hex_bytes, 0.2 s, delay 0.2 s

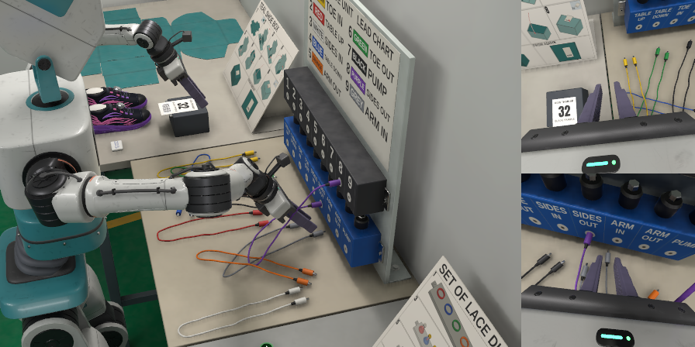R 95 1144 1372, 60 77 23, 35 0 -94, 26. L -193 1026 1792, 49 86 13, 27 0 -96, 27. Base. Camera 2047, -1 58 81, 100 2 0

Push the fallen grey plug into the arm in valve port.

7D880990281D82A7D0CCB800800800800800800CA0800800800
